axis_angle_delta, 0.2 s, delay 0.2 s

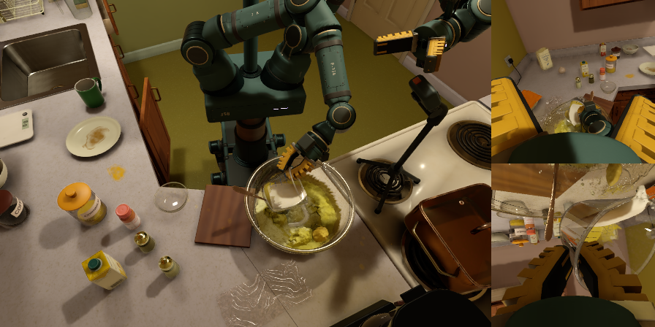R 550 24 197, 43 -76 -49, 87 49 2, 3. L 490 230 488, 35 -93 -12, -90 -30 -30, 87. Camera 941 -129 836, -56 6 -83, 12 99 -1

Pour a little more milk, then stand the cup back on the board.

right position: 0.0 0.2 0.2; rotation: -0.95 -0.30 -0.01 1.3; gripper: 0.0
left position: 0.0 0.0 0.0; gripper: 8.7
